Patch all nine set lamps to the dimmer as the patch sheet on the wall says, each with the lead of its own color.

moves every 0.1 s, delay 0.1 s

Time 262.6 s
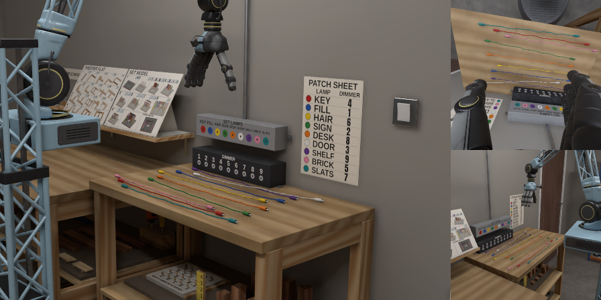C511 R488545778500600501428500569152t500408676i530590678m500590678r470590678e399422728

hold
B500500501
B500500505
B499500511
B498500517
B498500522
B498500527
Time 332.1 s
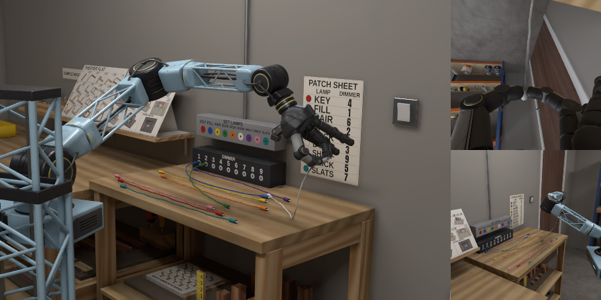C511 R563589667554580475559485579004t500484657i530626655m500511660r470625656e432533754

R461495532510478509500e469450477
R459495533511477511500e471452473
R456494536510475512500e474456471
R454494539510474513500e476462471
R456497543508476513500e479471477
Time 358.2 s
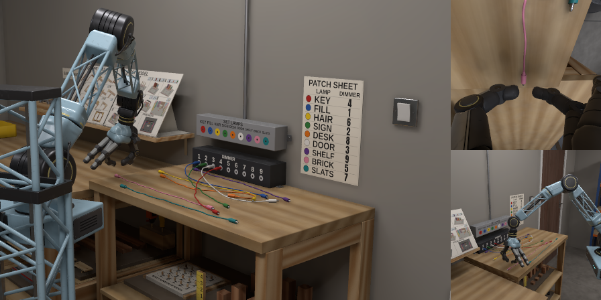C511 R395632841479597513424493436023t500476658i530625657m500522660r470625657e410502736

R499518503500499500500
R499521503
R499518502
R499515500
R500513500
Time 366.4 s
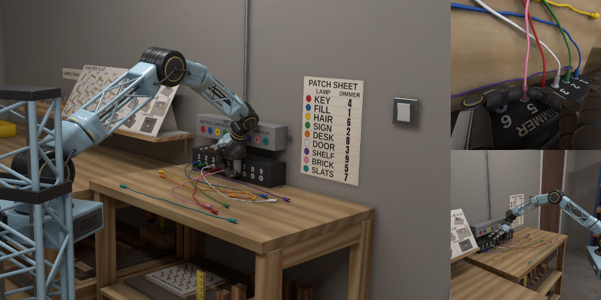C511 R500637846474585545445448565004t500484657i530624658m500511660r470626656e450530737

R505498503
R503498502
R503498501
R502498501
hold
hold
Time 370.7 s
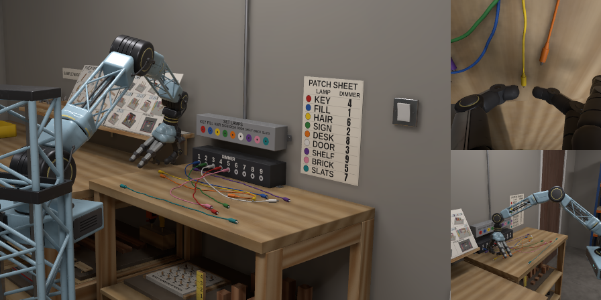C511 R437637862479597512425492434023t500476657i530624657m500522660r470625657e424523751

R500518501501497500500
R499514500
R499511499
R499509500e497503504
R500507500
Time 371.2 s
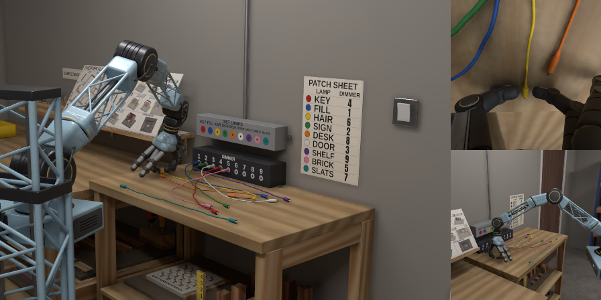C511 R437644862479597513427493432022t500476657i530624657m500522660r470625657e425526753

hold
Rt500499502
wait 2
Rt500501501m500496499
Rt500503501m500494499
Rm500495500
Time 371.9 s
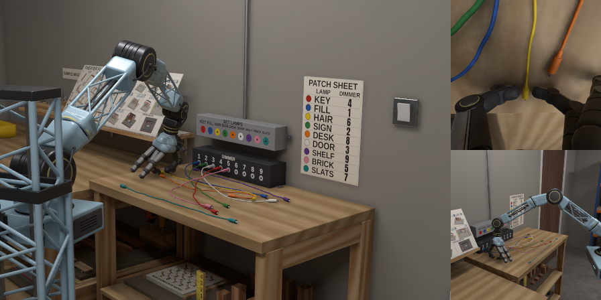C511 R437644862479597513427494432018t500477657i530624657m500519660r470625657e425526753

Rt500503501m500495500
Rt500503501m500495500
Rt500503501m500495500
Rt500503501m500495500
Rt500503501m500500501
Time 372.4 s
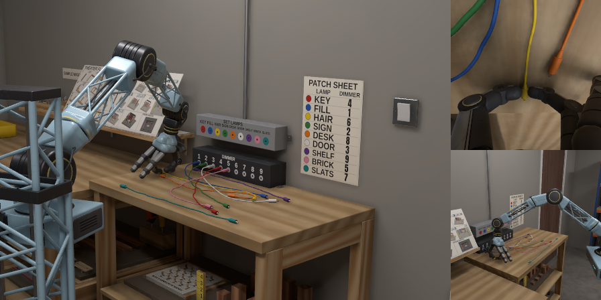C511 R437644862479597513427494432008t500481657i530624657m500512660r470625657e425526753

Rt500507496i500497502m500487492r500497503
Rt500515491i500493506m500474481r500493506
Rt500521486i500492506m500466471r500493506
Rt500520487i500492506m500467473r500492506
Rt500522486i500492506m500465472r500492506
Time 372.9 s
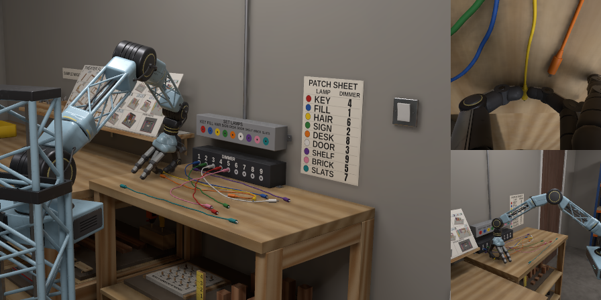C511 R437644862479597513427493432005t500483656i530617663m500511659r470617663e425526753

Ri500492506r500492506
Rr500492505
Ri500492505r500492505
Ri500492505m500465471r500492505
Ri500512490r500517487
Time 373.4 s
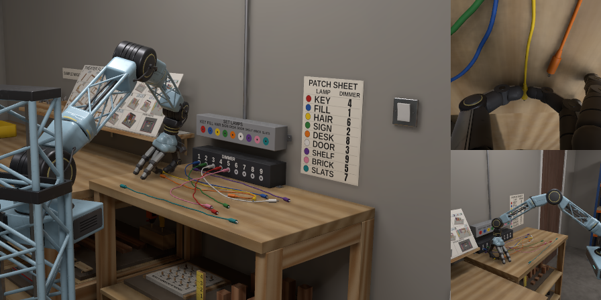C511 R436644862478597512427492432004t500483657i530614665m500511660r470605671e425527754

Ri500517485r500521484
Ri500517485
R500503500i500507494
Ri500498502
Ri500495505
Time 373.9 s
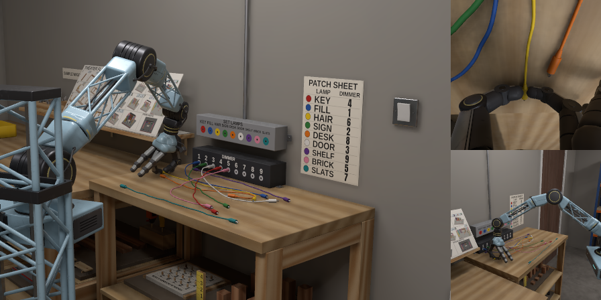C511 R436644862479597513427493432004t500483657i530631651m500511660r470625656e425526753

Ri500495505
hold
hold
hold
R500492500
R500480500
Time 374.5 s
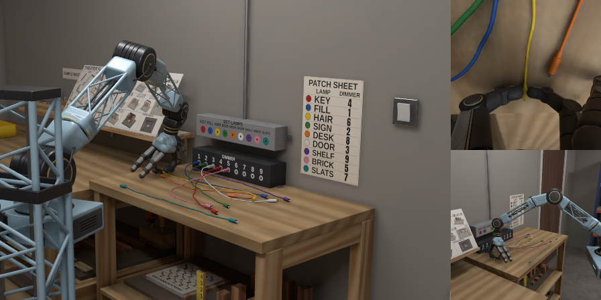C511 R436644862479597513427493432004t500483657i530625657m500511660r470626656e425526753

R500465500
R501458499
R501454499
R502454498499502500500
R509453494498508501500
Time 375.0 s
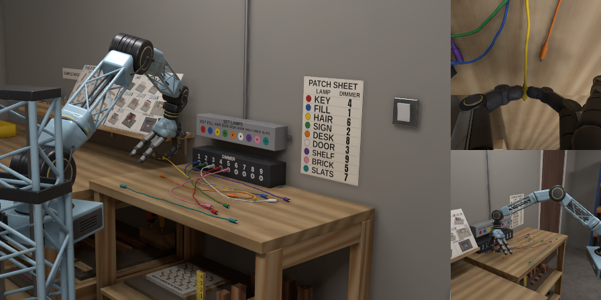C511 R437624862479597513427493432004t500483657i530625657m500511660r470626656e422518747

R519455487496515503500
R531459479495524506500
R540464473494531509500
R544472469494535510500e509486478
R545481469495536510500e509486478
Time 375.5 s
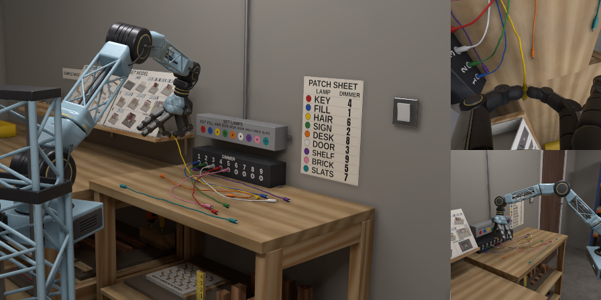C511 R451602852475596515407480469004t500483657i530625657m500511660r470626656e424509737

R543497471497536511500e512489478
R546511471499535511500
R543529473500533510500
R538540476501530509500
R534546480502527508500
